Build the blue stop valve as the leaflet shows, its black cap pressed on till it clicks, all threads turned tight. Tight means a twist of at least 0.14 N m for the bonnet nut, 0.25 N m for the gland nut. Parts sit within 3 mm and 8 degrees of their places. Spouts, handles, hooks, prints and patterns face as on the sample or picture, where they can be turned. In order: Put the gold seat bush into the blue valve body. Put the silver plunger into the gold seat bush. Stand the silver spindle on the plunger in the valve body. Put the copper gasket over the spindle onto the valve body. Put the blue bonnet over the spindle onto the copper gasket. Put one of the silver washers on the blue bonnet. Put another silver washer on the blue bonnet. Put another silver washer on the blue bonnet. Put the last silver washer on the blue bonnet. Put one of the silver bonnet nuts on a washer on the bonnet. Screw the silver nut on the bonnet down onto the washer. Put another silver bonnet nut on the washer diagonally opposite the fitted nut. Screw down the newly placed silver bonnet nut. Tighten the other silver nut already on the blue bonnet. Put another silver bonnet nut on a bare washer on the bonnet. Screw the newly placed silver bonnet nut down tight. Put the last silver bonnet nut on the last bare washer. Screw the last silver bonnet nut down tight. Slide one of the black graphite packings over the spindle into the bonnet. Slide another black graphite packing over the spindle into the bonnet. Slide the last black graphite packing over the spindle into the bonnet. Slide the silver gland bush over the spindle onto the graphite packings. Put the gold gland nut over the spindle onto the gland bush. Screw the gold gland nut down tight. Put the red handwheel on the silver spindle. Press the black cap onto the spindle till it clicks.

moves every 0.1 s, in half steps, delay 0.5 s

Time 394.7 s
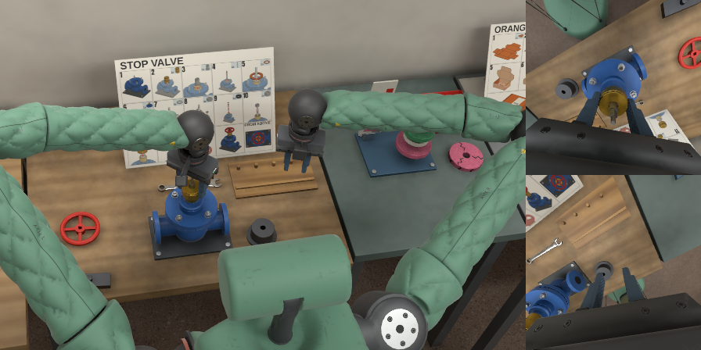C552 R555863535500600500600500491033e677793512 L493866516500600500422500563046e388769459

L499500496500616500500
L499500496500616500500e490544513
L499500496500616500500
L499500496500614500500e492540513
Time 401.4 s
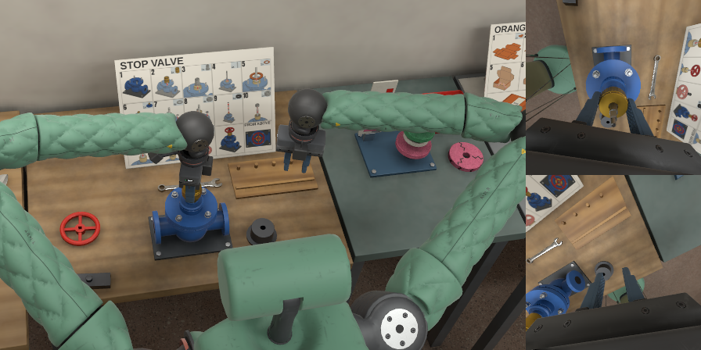C552 R555863535500600500600500491033e678793512 L492867516500600500540500592046e382783462

L499498496500620500500e498536512
L499498496500620500500
L499498496500616500500e500534512
L499498496500612502500
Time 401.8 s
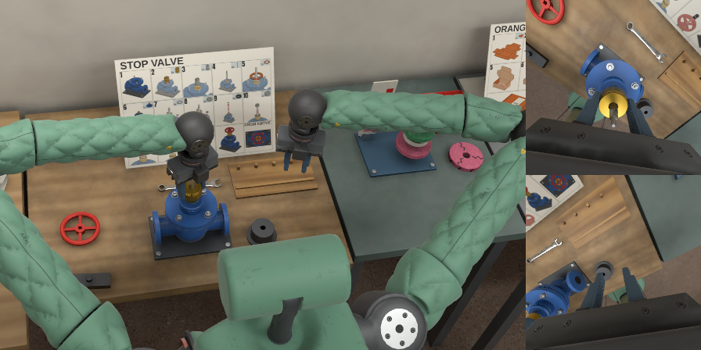C552 R555863536500600500600500491033e678793512 L492867516500600500591500541046e380790464

L499498496500592502500
L498498496500554500500e503516508
L498498496500522500500
hold
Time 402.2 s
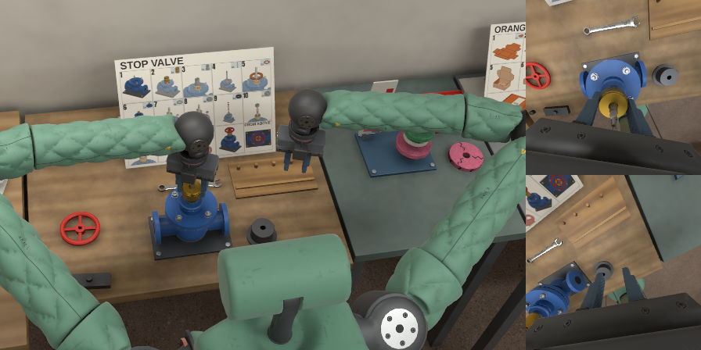C552 R555863536500600500600500491033e678793512 L493867516500600500591500459046e378796465

hold
L498498496500458500510
L498498496500416500509e508488503
L499498496500392500500
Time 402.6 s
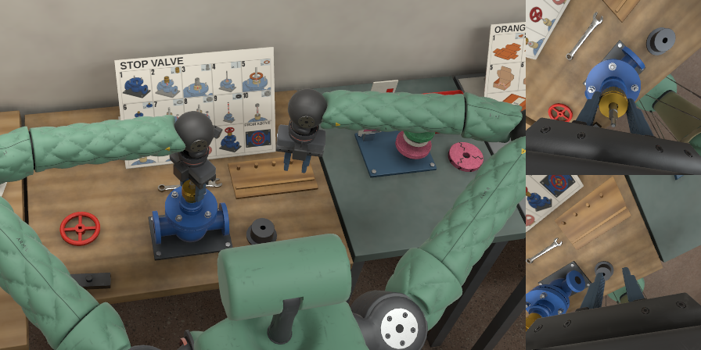C552 R555863535500600500600500491033e678793512 L493867516500600500565500424046e378798465

L499498496500384500500e510476501
L500498498500382500500
L500496498500380500500e510476501
L500496498500378500500e508474499
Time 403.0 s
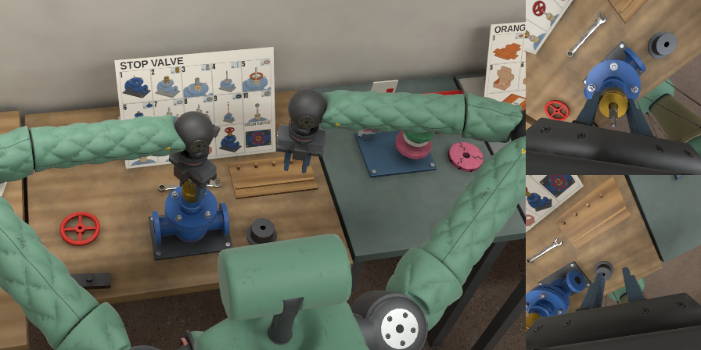C552 R555863535500600500600500491033e678793512 L492867516500600500588500453056e378797465

L498496498500382500500
L498498498500382500500e510474499
L498498498500382500500
L500496498502382500500e514470498
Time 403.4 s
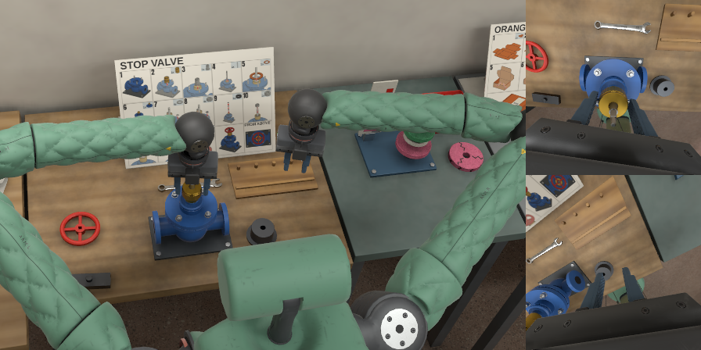C552 R555863536500600500600500491033e678793512 L493867516500600500594500534055e380791464

L499496496502382500500
L499496496502382498500e516468496
L498498496500380498500
L498498498500382500500e520466499
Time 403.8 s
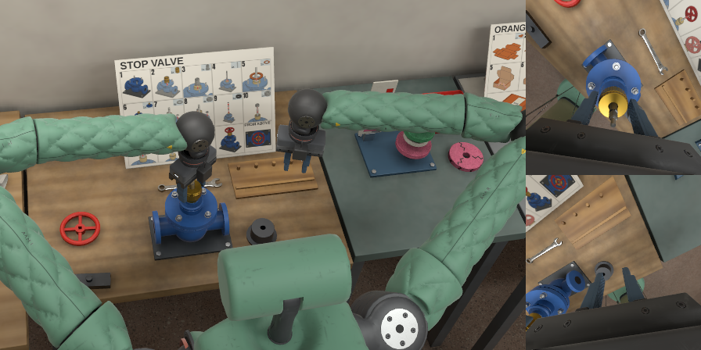C552 R555863535500600500600500491033e678793512 L493867516500600500546501589055e382784463

L500498498500382500500
L500496498500382500500e524462497
L500498498500382500500
L500496498500380500500e528460498
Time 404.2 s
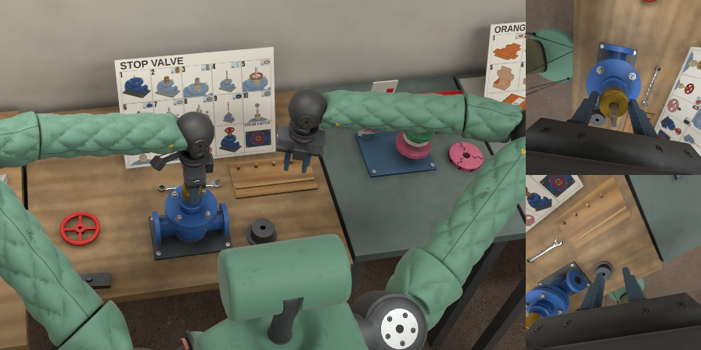C552 R555863535500600500600500491033e678793512 L493867516500600500454500589055e384777461

L498496498502382500500
L498496496502382500500e529456494
L498498496500390500500
L500496498500406500487e532464500
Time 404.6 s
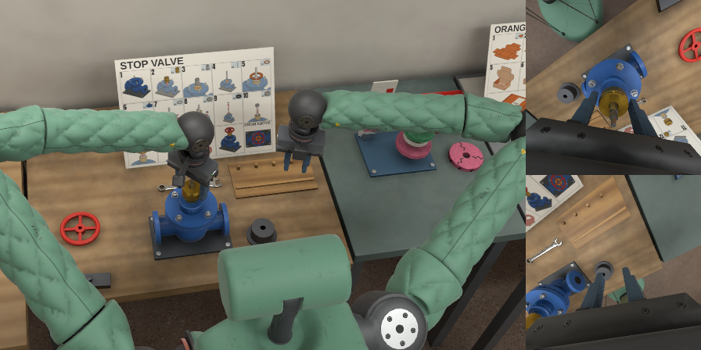C552 R555863535500600500600500491033e678793512 L493867516500600500403500524055e389768459

L500498498500440500500
L499498496500486500500
L500498498500540500500
L500498498500582500500e476546519
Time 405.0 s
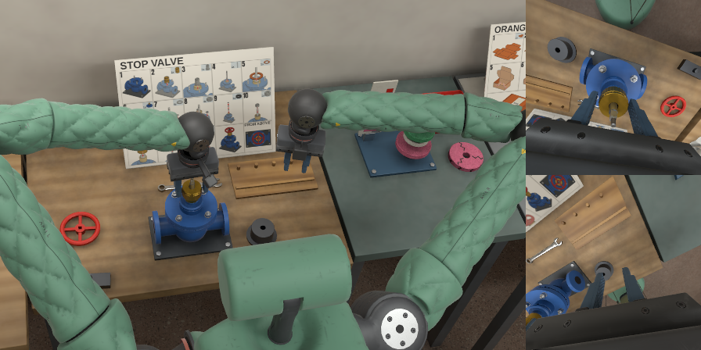C552 R555863535500600500600500491033e677793512 L493867516500600500415500447055e394758457

L500498498500608500492
L500498498500618500500e471558522
L500498498500620500500
L500498498500622500500e476556519
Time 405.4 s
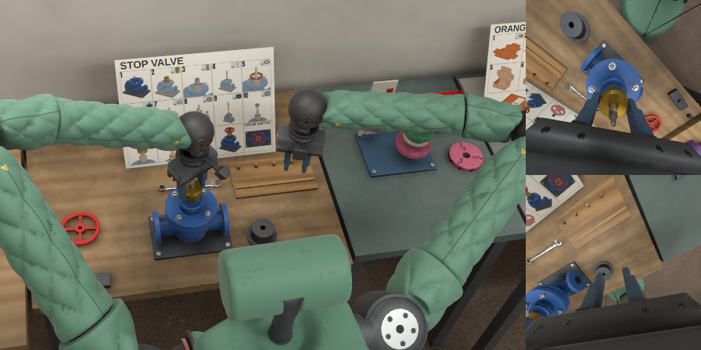C552 R555863536500600500600500491033e677793512 L493867516500600500415500448047e396756456

L500498498500620500500
L500498498500620500500e482552518
L500498498500622500500
L500498498500622500500e484548516
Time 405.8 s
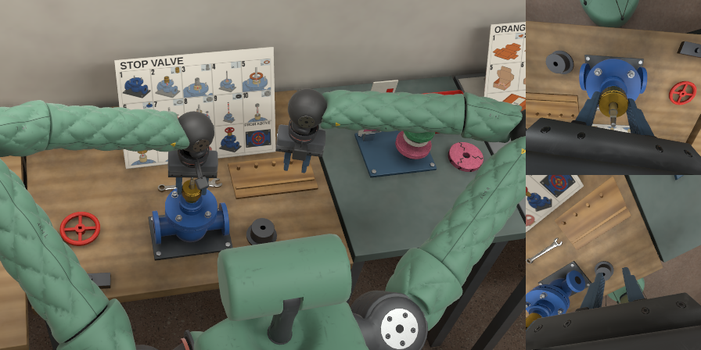C552 R555863536500600500600500491033e678793512 L493867516500600500404500527047e390766459

L500498498500620500500
L500498498500618500500e490544515
L500498498500618500500
L500498498500620500500e490542513
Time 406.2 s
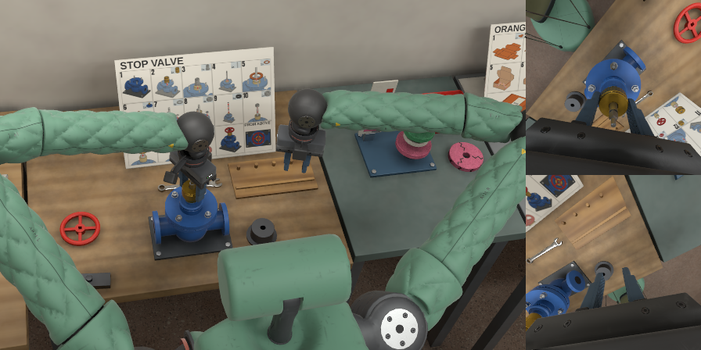C552 R555863535500600500600500491033e678793512 L493867516500600500457500590047e385775461

L500498498500622500500
L500498498500622500500e492540513
L500498498500620500500
L500498498500618500500e493536511
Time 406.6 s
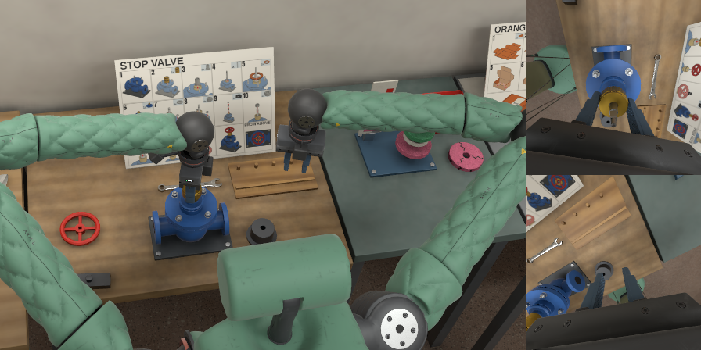C552 R555863535500600500600500491033e678793512 L493867516500600500528500596047e382783462

L500498498500618500500
L500498498500622500500e495536511
L500498498500620500500
L500498498502610500500e497530508
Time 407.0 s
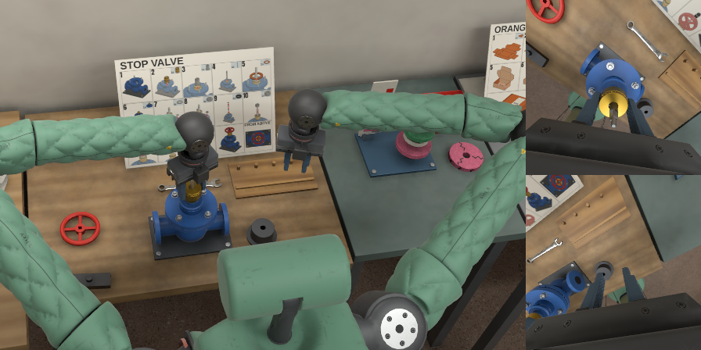C552 R555863535500600500600500491033e678793512 L493867516500600500595500532047e380790464

L500498498502590500500
L500498498500554500500
L500498498500522500500
hold
